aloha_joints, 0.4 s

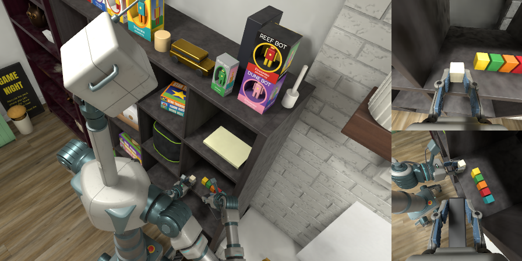R joints -19 56 3 134 -110 67 -26, 329 -256 948, 30 50 -81, 85 -52 -1, 36. L joints 7 -2 -59 80 -61 -53 -101, 439 -101 803, 92 -12 -38, -12 -99 1, 28. Torso joints 455. Base. Camera -313 -412 2209, 59 26 -76, 51 -86 10
[0.115, -0.037, -1.034, 1.401, -1.067, -0.921, -1.762, 0.29, -0.333, 0.984, 0.058, 2.340, -1.923, 1.164, -0.461, 0.38, 0.455, 0.000, 0.000, 0.000]

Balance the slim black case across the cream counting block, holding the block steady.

[0.154, 0.053, -1.083, 1.478, -0.920, -0.766, -1.884, 0.00, -0.219, 0.920, -0.097, 2.282, -2.012, 1.165, -0.455, 0.00, 0.455, 0.000, 0.000, 0.000]
